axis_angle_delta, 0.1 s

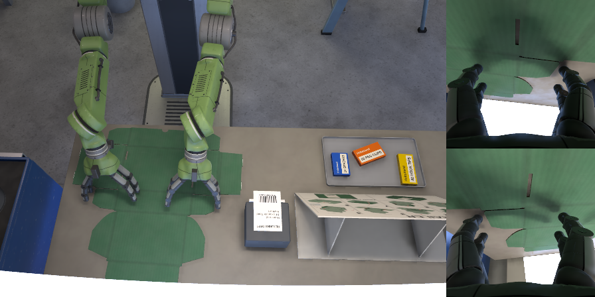R 701 -131 850, 45 8 -89, 1 100 9, 126, tips 18 -72 147, 18 71 146, -18 71 146, -18 -71 146. L 716 111 852, 51 -7 -86, 0 100 -9, 126, tips 18 72 146, 18 -72 146, -18 -72 146, -18 72 146. Base. Camera 1077 210 1898, -45 -1 -89, -2 100 0

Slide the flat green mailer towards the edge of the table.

right position: -1.4 0.0 -0.6; rotation: 0.11 -0.99 -0.10 0.3; thumb: 0.0 0.0 0.0; index: 0.0 0.0 0.0; middle: 0.0 0.0 0.0; ring: 0.0 0.1 0.0
left position: -1.4 0.1 -0.6; rotation: 0.03 -1.00 0.03 0.4; thumb: 0.0 -0.1 0.0; index: 0.0 0.0 0.0; middle: 0.0 0.0 0.0; ring: 0.0 0.0 0.0
base: 0.0 0.0 0.0
